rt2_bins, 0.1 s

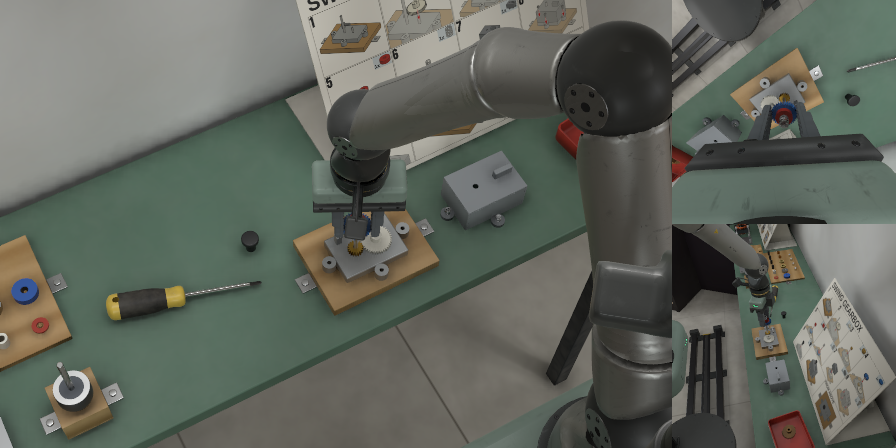R 445 107 103, 0 0 -100, 45 89 0, 35. Camera -165 480 1331, 44 -25 -86, -47 -88 1

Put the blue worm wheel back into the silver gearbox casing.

0 128 128 128 128 128 128 181
